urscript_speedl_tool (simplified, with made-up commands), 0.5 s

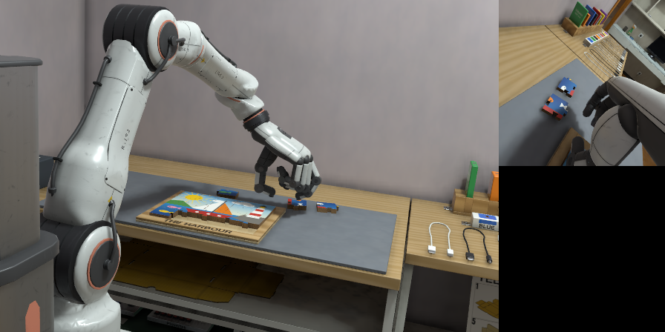R 116 390 1281, 0 100 -1, 99 0 -14, 28, tips 24 33 155, 24 101 157, 9 62 105, -14 57 94, -30 55 85. Base. Camera 434, 2 24 97, 100 -8 0

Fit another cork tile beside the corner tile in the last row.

speedl(in_tool([0.088, 0.181, 0.030, 0.00, 0.00, -0.11]), a=5)
rq_move(204)
set_thumb([0.000, 0.000, 0.000])
set_index([0.000, 0.000, 0.000])
set_middle([0.000, 0.000, 0.000])
set_ring([0.000, 0.000, 0.000])
set_little([0.000, 0.000, 0.000])
set_base([0.000, 0.000, 0.000])
